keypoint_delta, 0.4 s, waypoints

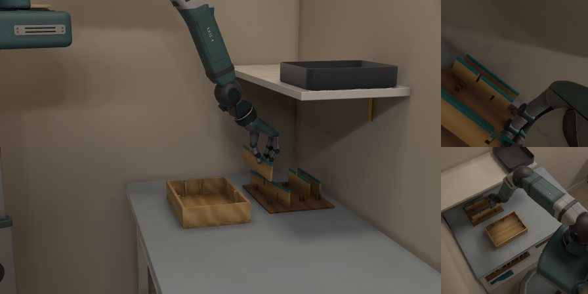R 121 411 1633, -3 99 11, 97 0 25, 0, tips 15 38 124, 24 53 126, 6 54 125. Base. Camera 1350, 0 22 97, 100 0 0

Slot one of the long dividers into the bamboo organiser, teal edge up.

R363507431507502501516500503t502515494i498491496m500493497
